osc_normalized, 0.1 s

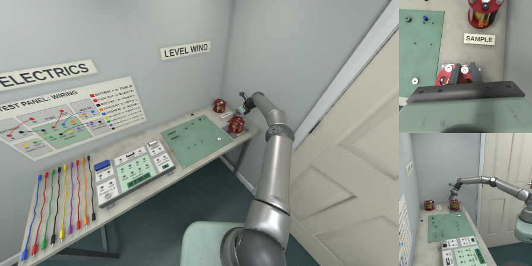R 828 -87 105, 38 38 -84, 71 -70 0, 23. Head 2 45. Camera 14 153 719, 70 3 -71, 4 -100 0

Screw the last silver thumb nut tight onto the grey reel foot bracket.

[0.002, 0.001, -0.003, -0.002, 0.000, 0.009, 0.58, 0.000, 0.000]
